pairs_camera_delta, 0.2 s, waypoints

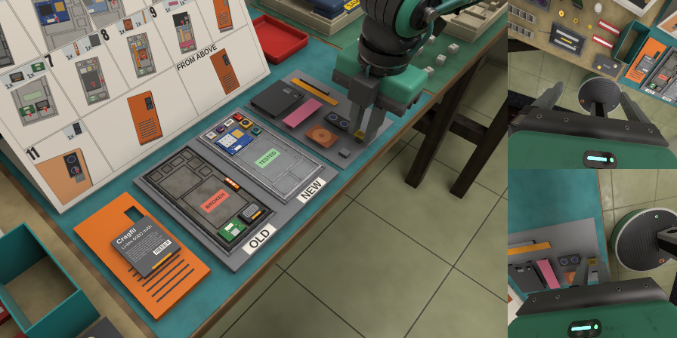R 164 -60 624, -1 64 76, 73 53 -44, 17. L -196 112 208, -1 64 76, 49 -66 56, 110. Camera 467, 1 -64 -77

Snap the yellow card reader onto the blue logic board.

R: position x=-7 y=-5 z=-6 rotation rx=+0.1 ry=+0.0 rz=+0.1 grip=-2 | L: position x=+0 y=+0 z=+0 rotation rx=+0.1 ry=+0.0 rz=+0.0
